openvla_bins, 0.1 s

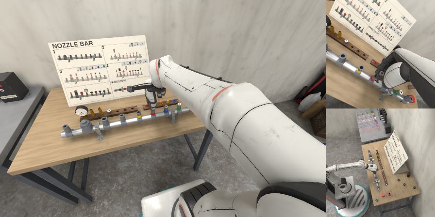R -54 -16 688, 0 72 70, -27 -67 69, 3, tips 22 54 176, 33 78 178, 8 78 178, -14 59 85, -31 57 77. Base. Camera 597, 0 -72 -70

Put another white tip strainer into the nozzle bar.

128 129 128 132 129 127 0 128 128 128 128 128 128 128 128 128 128 128 128 128 128 128 128 128 128
